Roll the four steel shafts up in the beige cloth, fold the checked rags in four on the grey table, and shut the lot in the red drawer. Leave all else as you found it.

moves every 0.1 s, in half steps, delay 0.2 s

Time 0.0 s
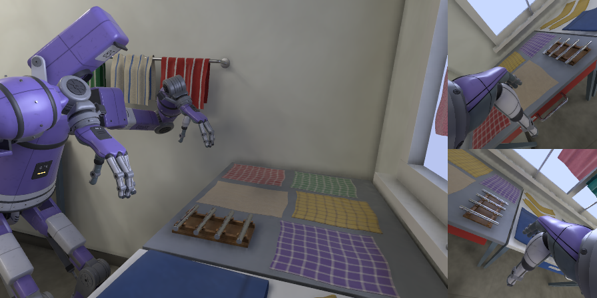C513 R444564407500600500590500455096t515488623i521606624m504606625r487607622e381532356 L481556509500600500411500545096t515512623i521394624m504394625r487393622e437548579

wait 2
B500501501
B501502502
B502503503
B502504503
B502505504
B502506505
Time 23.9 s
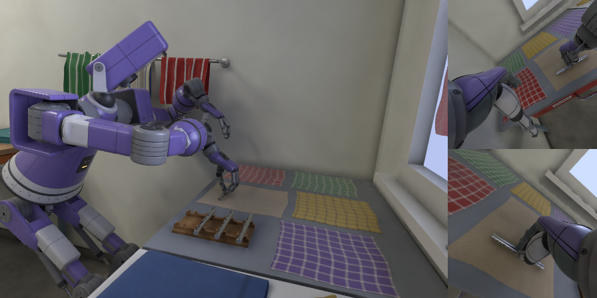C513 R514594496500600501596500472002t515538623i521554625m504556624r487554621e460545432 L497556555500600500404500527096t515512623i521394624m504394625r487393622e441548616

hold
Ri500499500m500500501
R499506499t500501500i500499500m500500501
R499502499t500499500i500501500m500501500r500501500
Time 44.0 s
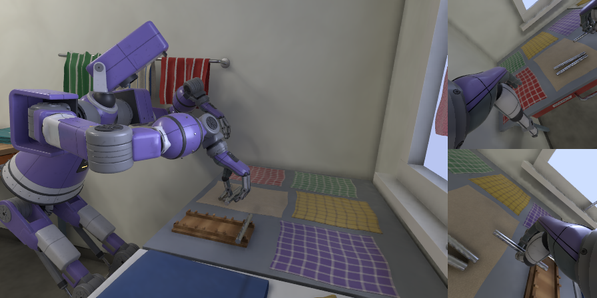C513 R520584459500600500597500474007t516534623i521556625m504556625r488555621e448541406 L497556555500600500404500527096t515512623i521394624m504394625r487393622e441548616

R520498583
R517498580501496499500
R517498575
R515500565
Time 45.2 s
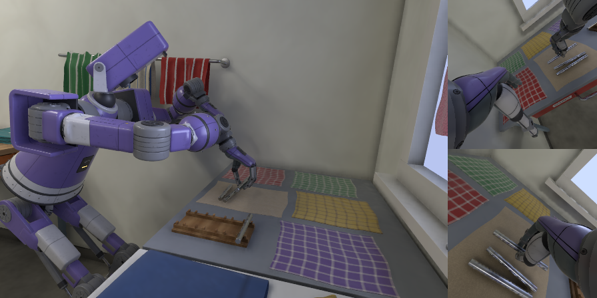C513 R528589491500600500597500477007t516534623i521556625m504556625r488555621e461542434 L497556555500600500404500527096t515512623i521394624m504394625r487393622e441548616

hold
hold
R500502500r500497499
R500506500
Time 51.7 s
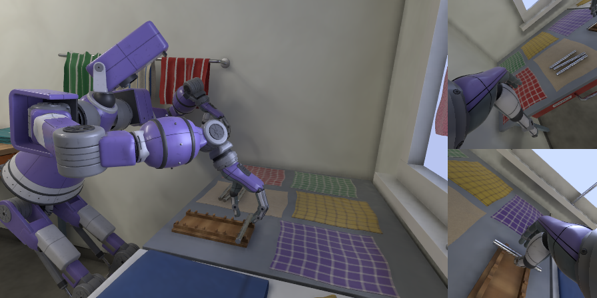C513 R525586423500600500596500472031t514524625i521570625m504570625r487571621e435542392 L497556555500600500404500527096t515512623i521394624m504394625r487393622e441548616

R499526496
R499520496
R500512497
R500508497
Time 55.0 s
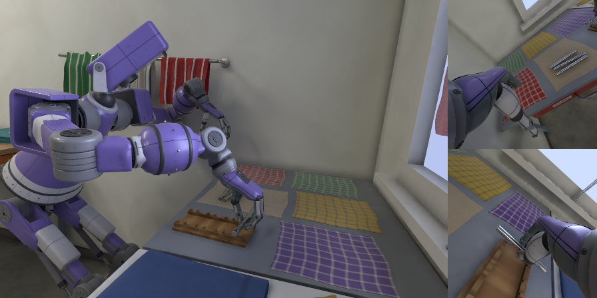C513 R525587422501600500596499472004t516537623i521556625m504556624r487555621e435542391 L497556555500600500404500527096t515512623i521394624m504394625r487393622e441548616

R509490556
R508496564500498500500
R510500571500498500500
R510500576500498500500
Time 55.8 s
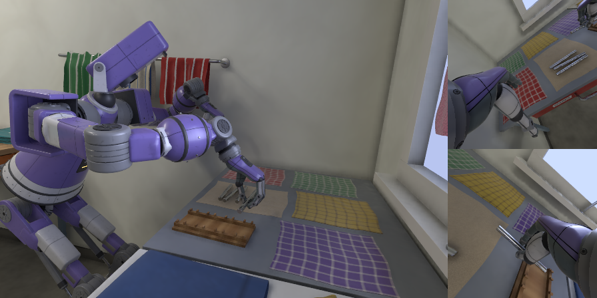C513 R529584448500600500597500474003t516537624i521556625m504556624r487555621e447541405 L497556555500600500404500527096t515512623i521394624m504394625r487393622e441548616

R511498580
R511498580500498500500
R511498578
R511500578501498499500
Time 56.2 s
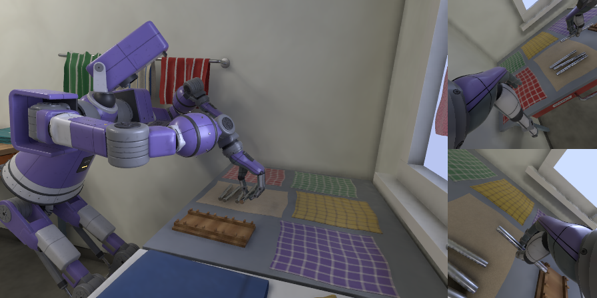C513 R531584464500600500597500476003t516537624i521556625m504555624r488554621e454541416 L497556555500600500404500527096t515512623i521394624m504394625r487393622e441548616

R510500573501498499500
R508500569500496500500
R508500561
R508500552
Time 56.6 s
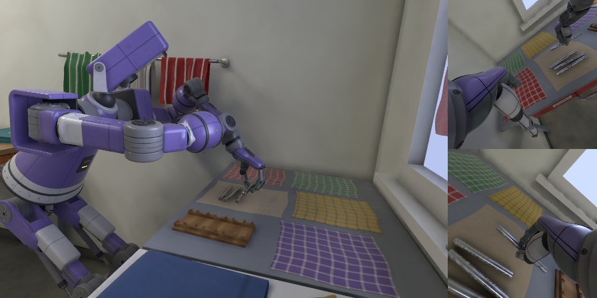C513 R533585480500600500598500478003t516537624i521556625m504555624r488554621e459540428 L497556555500600500404500527096t515512623i521394624m504394625r487393622e441548616

R506504542
R505510535
R503518520501498499500
R502520510
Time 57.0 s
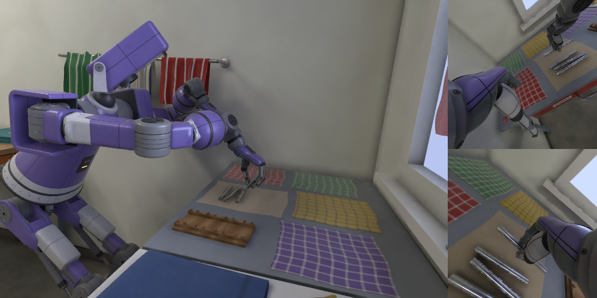C513 R535586489500600500598500478002t516538624i521556625m504555624r488554621e462540436 L497556555500600500404500527096t515512623i521394624m504394625r487393622e441548616

R500516500
R500510500
hold
hold
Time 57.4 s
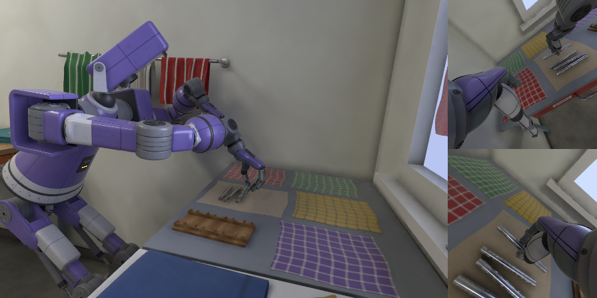C513 R535589490500600501598500479002t516538624i521556625m504555624r488554621e462542437 L497556555500600500404500527096t515512623i521394624m504394625r487393622e441548616

Rt498518492
hold
hold
R500502500t503513494i500492497m500497499
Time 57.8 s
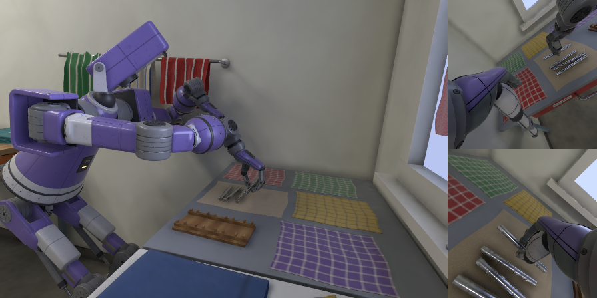C513 R535589490500600501598500479000t514544621i521553623m504552623r488553620e462542437 L497556555500600500404500527096t515512623i521394624m504394625r487393622e441548616

R500504500t504512495i500493498r500501501
R499510499500498500500
R499514499500496500500t503512495i499492497
R499516499500494500500t503513495r500499500
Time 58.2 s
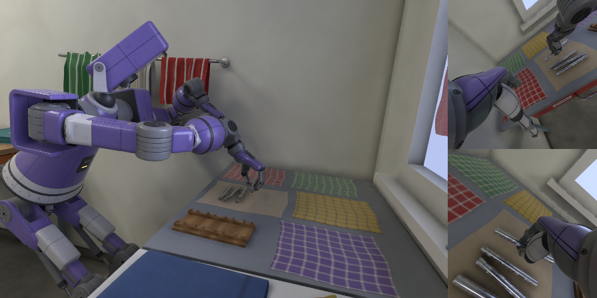C513 R535590490500600501598500480000t514545621i522553624m504552623r488553621e461543436 L497556555500600500404500527096t515512623i521394624m504394625r487393622e441548616

R500514500500494500500
R500512500500496500500i499491497m501497499
R500510500500496500500t503513494
R499508501
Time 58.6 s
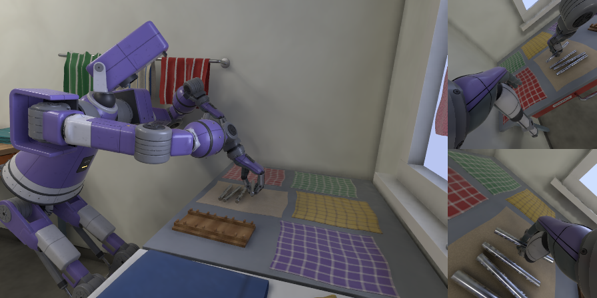C513 R535594490500600501599500483000t515545621i522554624m504552623r488552621e461545436 L497556555500600500404500527096t515512623i521394624m504394625r487393622e441548616

Rt503514494i499490496m500496499
hold
R500498500
Rr500499499
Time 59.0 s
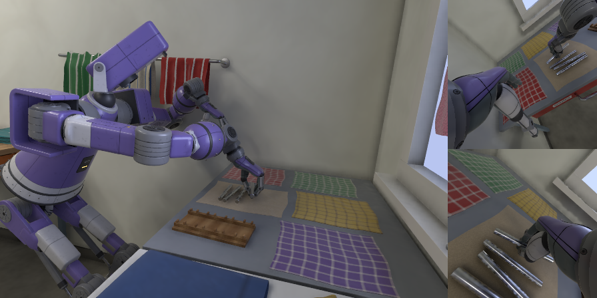C513 R535595490500600501599500484000t515545622i522553625m504551624r488552621e461545435 L497556555500600500404500527096t515512623i521394624m504394625r487393622e441548616

hold
R500500500t502511496i498492498r500499500
Rt501504498i499497499m500499499r500500501
Rt500499500i500500499m500501500r500501500
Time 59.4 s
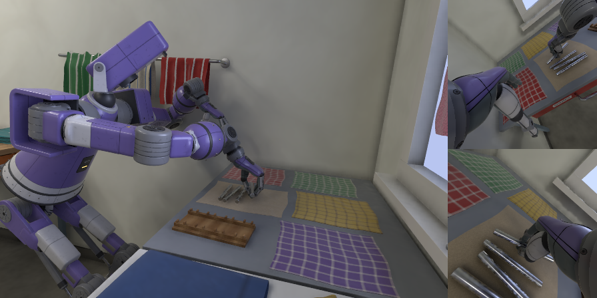C513 R535595490500600501599500485000t515545622i522553625m504551624r488552620e461545435 L497556555500600500404500527096t515512623i521394624m504394625r487393622e441548616

Ri501501499m500502500r500502500
Rt500499500i501502500m500502500r500503500
Rt500498500i500502500m500503500r500503500
Rt500494500i500506500m500508500r500507500
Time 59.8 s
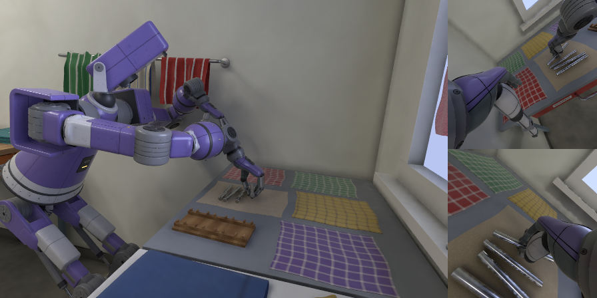C513 R535595490500600501599500484000t515543622i522556625m504553624r488554621e461545435 L497556555500600500404500527096t515512623i521394624m504394625r487393622e441548616

Rt501490501i500507500m500508501r500507500
Rt501488501i499507500m500507501
Rt501489502i499503501r500504501
Rt500495501i499500500
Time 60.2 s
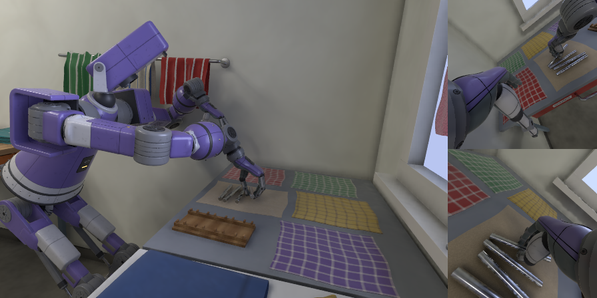C513 R535595490500600501599500485015t515532623i522563625m504561625r488562621e461545435 L497556555500600500404500527096t515512623i521394624m504394625r487393622e441548616

Rt500500501r500501500
Rt500503500
Rt500503500
hold
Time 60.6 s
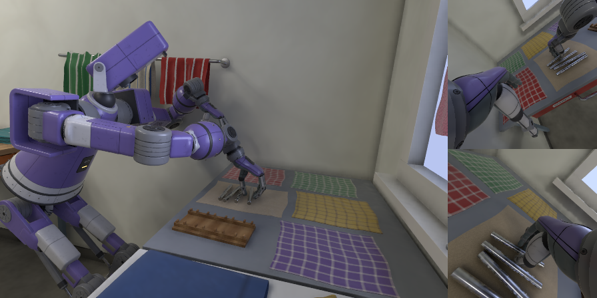C513 R535595490500600501599500485019t515529625i521563625m504563625r488563621e461545435 L497556555500600500404500527096t515512623i521394624m504394625r487393622e441548616

Rt500498500i500503500m500504500r500504500
R500500500500500503500
R501498499502502507500
R504496501502504513500
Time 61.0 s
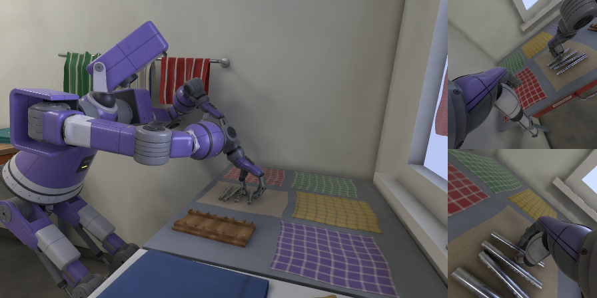C513 R535595490499600501599501485022t515529624i521565625m504566625r488566621e461545435 L497556555500600500404500527096t515512623i521394624m504394625r487393622e441548616

R504496501503506517500
R506496503503506523500
R507496501505506527500
R506496503505506527500
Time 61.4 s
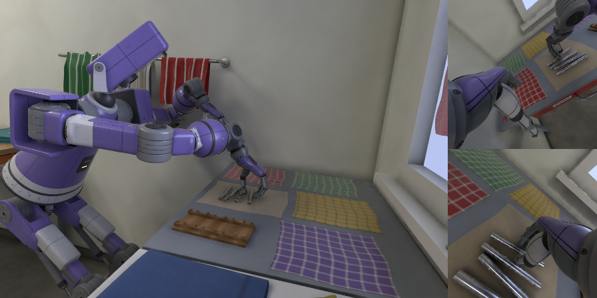C513 R535594490488599503597513481023t515528624i521566625m504567625r488567621e462544441 L497556555500600500404500527096t515512623i521394624m504394625r487393622e441548616

R504496501505508527500e504478559
R507494501506508525500
R507494501506506525500
R503498503505504518500
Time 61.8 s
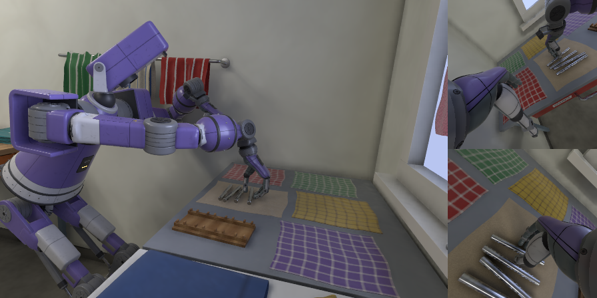C513 R536593491469595508592532477023t515528624i521566625m504567625r488567621e463540453 L497556555500600500404500527096t515512623i521394624m504394625r487393622e441548616

R499500501502502510500
hold
hold
hold
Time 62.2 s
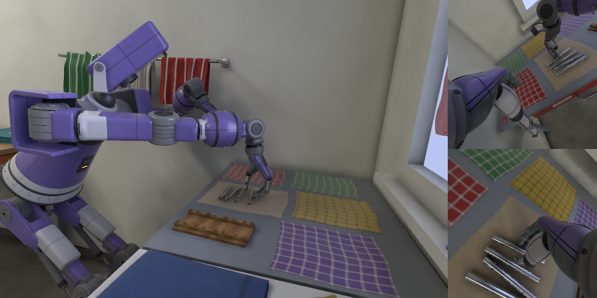C513 R535593491460591511588541477023t515528624i521566625m504567625r488567621e461538468 L497556555500600500404500527096t515512623i521394624m504394625r487393622e441548616

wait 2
R500500500
R496500501
R492502503
R489502503500502500500
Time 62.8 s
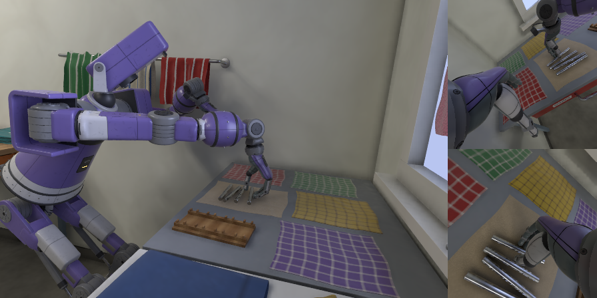C513 R535593491461591511588541477023t515528624i521566625m504567625r488567621e462538466 L497556555500600500404500527096t515512623i521394624m504394625r487393622e441548616

R487502504
R485500505
R485500505
R485500505500502500500
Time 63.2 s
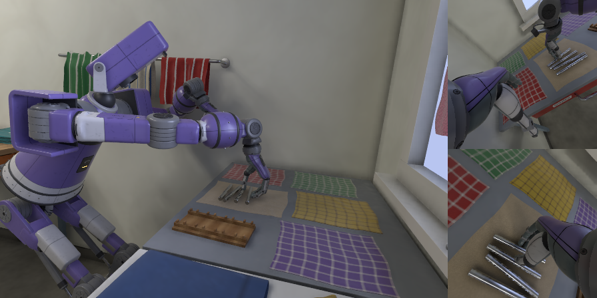C513 R533593492461591511588540476023t515528624i521566625m504567625r488567621e463540458 L497556555500600500404500527096t515512623i521394624m504394625r487393622e441548616

R485502505
R485502505
R486500506
R487500504500502500500m500499501
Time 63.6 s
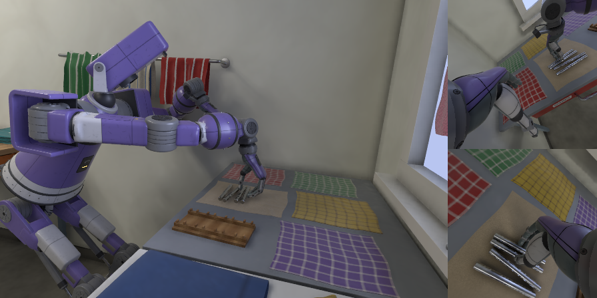C513 R530593493461592511588540475023t515528624i521566625m504567625r488567621e463540453 L497556555500600500404500527096t515512623i521394624m504394625r487393622e441548616

R490500504i500500501
R493500502
hold
Ri499500500
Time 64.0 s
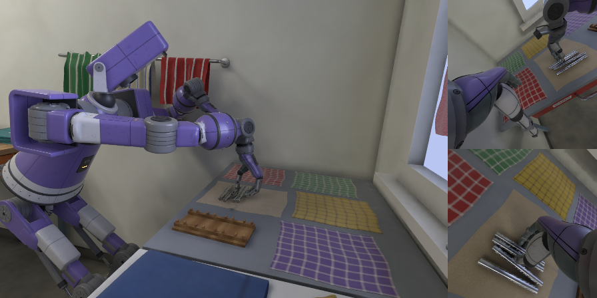C513 R528593494462592511588540474024t515528624i521567626m504566626r488567621e463541450 L497556555500600500404500527096t515512623i521394624m504394625r487393622e441548616

Rm500500499
hold
hold
Ri501500500
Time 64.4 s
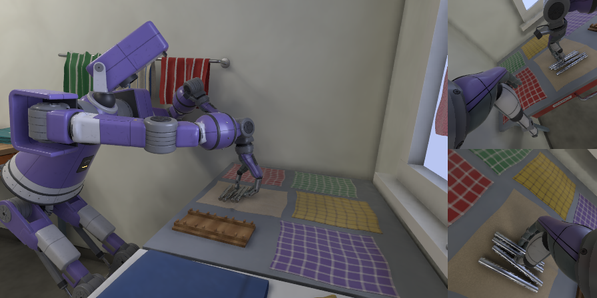C513 R528593494461592511588540474023t515528624i520567626m504566625r488567621e463541450 L497556555500600500404500527096t515512623i521394624m504394625r487393622e441548616

Rt500497500i501503500m500503500r500502500 Lt500497501i500503501m500503500r500503500
R500498500r500503500 L503502497t500492501i500508501m500509500r500509500
R501492499500500497500t500497500 L507506493t500488501i500511501m500512500r500512500
R501484499498500493500 L511510488t500488500i500512500m500512500r500512500
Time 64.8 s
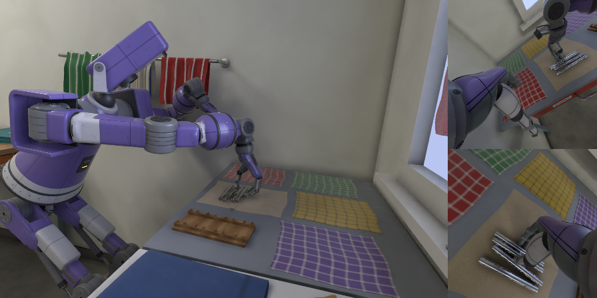C513 R528593494461592511588540474028t515526624i521569626m504568625r488569621e463541450 L498556555500600500404500527096t515509624i521398625m504398625r488397622e441548616

R503480497497500492500 L514514483t500489500i500511500m500512500r500512500
R500476494496500490500 L521518476t500488500i500511500m500512500r500512500
R493474490496500487500 L524524470t500487500i500511500m500512500r500512500
R476476482495500485500 L522530466t500488500i500511500m500512500r500512500
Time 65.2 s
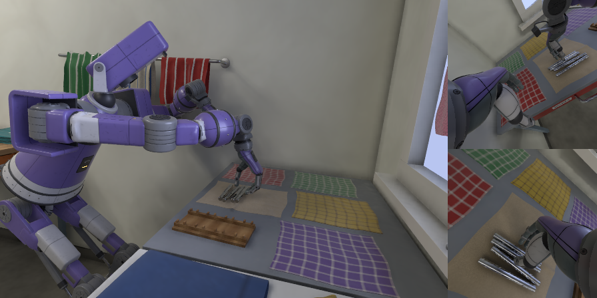C513 R528589493467594510590535473030t515524624i521569626m504569625r488570621e463539447 L501559551500600500404500527065t515493624i521414626m504414625r488413622e440539617

R457482475497500483500 L521534459t500490500i500512500m500512500r500512500
R446492470495500485500 L520536456t500491500i500507500m500505500r500505500
R441496468495500485500 L520536456t500498500i500506500m500505500r500505500
R440498470495500485500 L516536457t500497500m500503500r500503500
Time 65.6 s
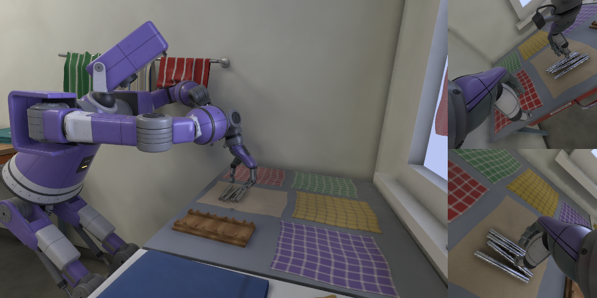C513 R521586489478597506593523472030t515524624i521569626m504569625r488570621e461537433 L505565544500600501404499527037t515480624i521427626m504427625r488427622e439514613

R440498470495500485500 L515534459m500501500
R440498470494500486500 L515534459t501489498i500506499m500503499
R443498473496500487500 L515532462t500498500i500502500m500501500
R447498474497500489500 L512530464i500499500
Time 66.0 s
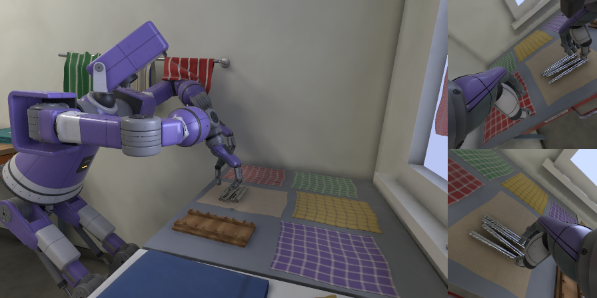C513 R509585482490599503595510472030t515524624i521570626m504569625r488570621e456537419 L508573535500600500404500527030t515475624i521432625m504430625r488430622e448505605

R451502475497500489500 L512532467
R461508479497500492500 L509534470
R471516484497498494500 L507538476500502500500
R481520490 L503538483
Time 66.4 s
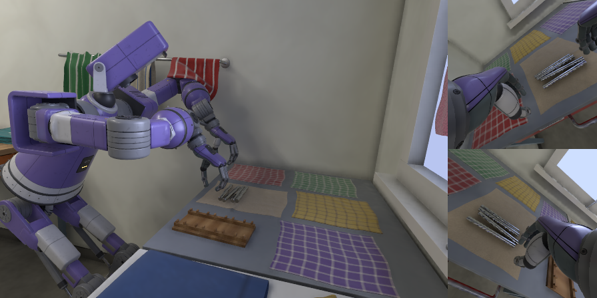C513 R500586477499600501596501471030t515524624i521569626m504569625r488570621e452537412 L510579528500600500404500527030t515475624i521431625m504431625r488430622e456502598

R489522495499500499500 L500538489
R494522497 L498536490
R497520497 L498532493
R497518497 L497528494
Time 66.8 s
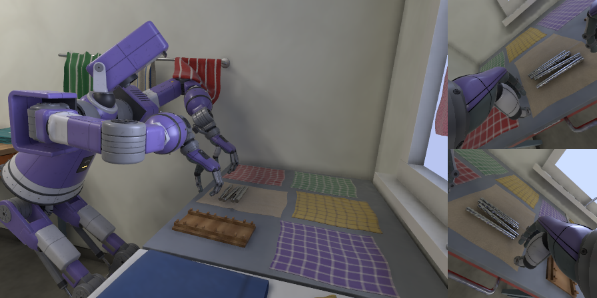C513 R497590476501600500596499472030t515524624i521569626m504569625r488570621e451539410 L511587525500600500404500528030t515475624i521431625m504431625r488430622e461504594

R497518497 L497524494
R499516499 L499520496
R499512499 L500518497
R499510499 L500516497
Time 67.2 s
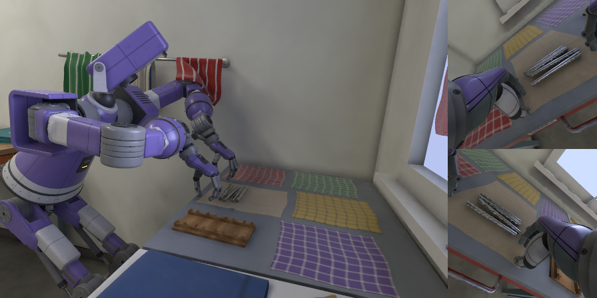C513 R496594475500600500596500472030t515524624i521569626m504569625r488570621e451541409 L510592524500600500404500528030t515475624i521431625m504431625r488430622e464506593

R499508499 L500512497
R500506500 L500508497
hold
R500502500 L500502500
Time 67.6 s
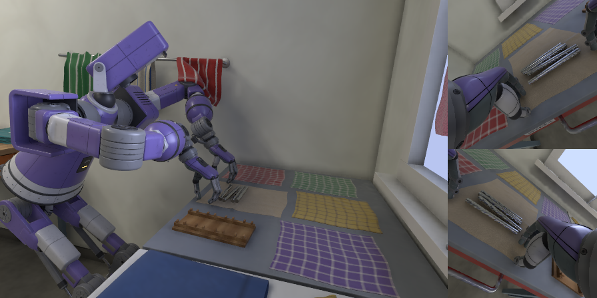C513 R496595475500600500596500472030t515524624i521569626m504569625r488570621e450542409 L510595523500600500404500528030t515475624i521431625m504431625r488430622e466508592

hold
hold
hold
hold
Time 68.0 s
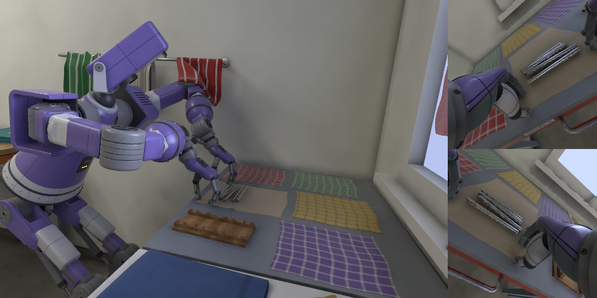C513 R496595475500600500596500472030t515524624i521570626m504569625r488570621e450542409 L510595523500600500404500528030t515475624i521431625m504431625r488430622e466508592

hold
Ri499500499
Le500520511
Le499546524
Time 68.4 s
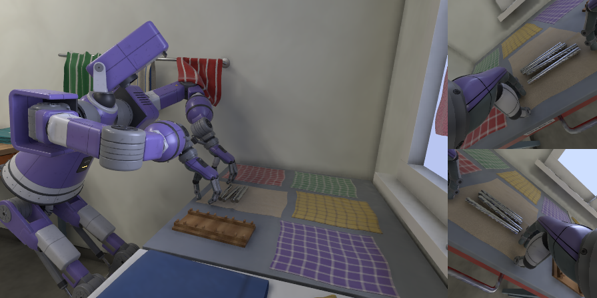C513 R496595475500600500596500472030t515524624i521569626m504569625r488570621e450542409 L510595523500600500404500528030t515475624i521431625m504431625r488430622e466508592

L500502500e498558531
Le496554527
Le495552526
Le495552523
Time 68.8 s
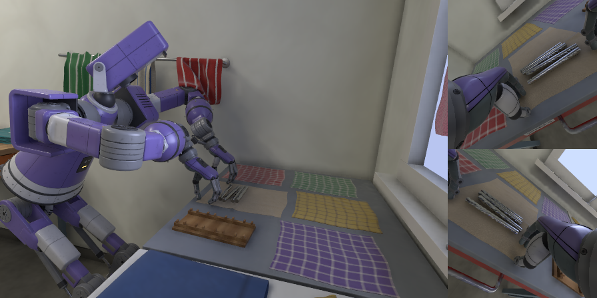C513 R496596475500600500596500472030t515524624i520569625m504569625r488570621e450542409 L510595523500600500404500528030t515475624i521431625m504431625r488430622e465518597

Le495552520
Le497548514
Re500500500 Le495542511
L500500500
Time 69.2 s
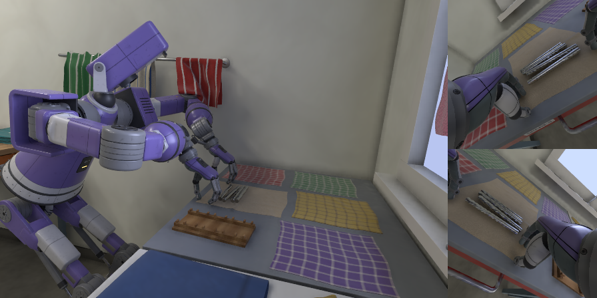C513 R496595475500600500596500472030t515524624i520569625m504569625r488570621e451542409 L510595523500600500404500528030t515475624i521431625m504431625r488430622e465528601

hold
hold
L500500500
hold
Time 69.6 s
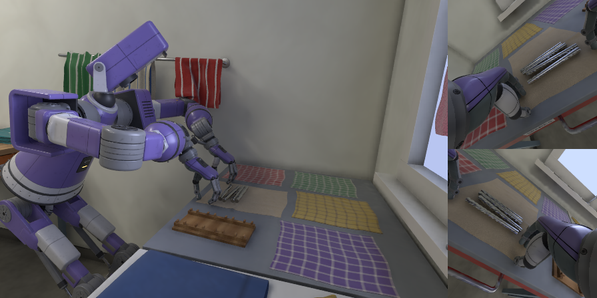C513 R496595475500600500596500472030t515524624i520569625m504569625r488570621e450542409 L510595523500600500404500528030t515475624i521431625m504431625r488430622e464531601

hold
hold
hold
hold
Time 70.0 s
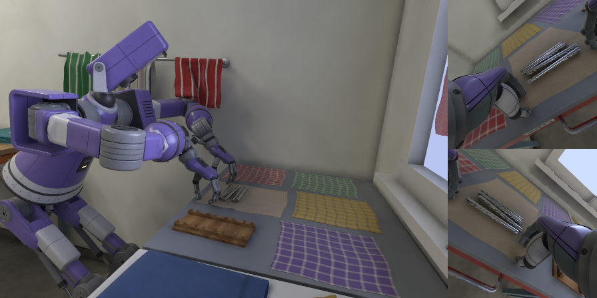C513 R496595475500600500596500472030t515524624i520569625m504569625r488570621e450542409 L510595523500600500404500528030t515475624i521431625m504431625r488430622e464531601

hold
hold
Le497520503
Le496532507
Le494536509
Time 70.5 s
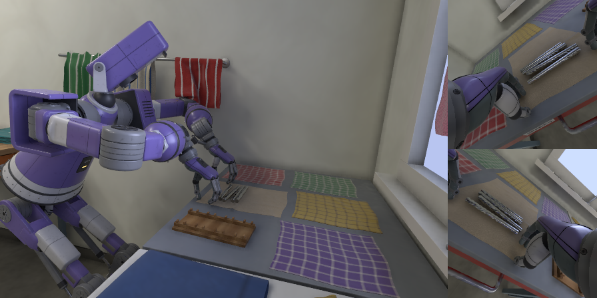C513 R496595475500600500596500472030t515524624i520569625m504569625r488570621e450542409 L510595523500600500404500528030t515475624i521431625m504431625r488430622e464532602

Le496534504
Le496530504
Le497532500
Le497530500
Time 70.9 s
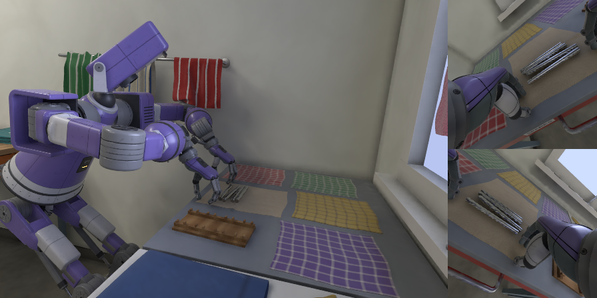C513 R496595475500600500596500472030t515524624i520569625m504569625r488570621e450542409 L510595523500600500404500528030t515475624i521431625m504431625r488430622e463539603

Le497524500
hold
hold
hold
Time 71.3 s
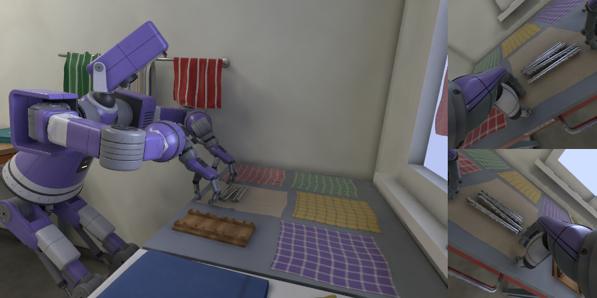C513 R496595475500600500596500472030t515524624i520569625m504569625r488570621e450542409 L510595523500600500404500528030t515475624i521431625m504431625r488430622e463544603

hold
hold
hold
hold
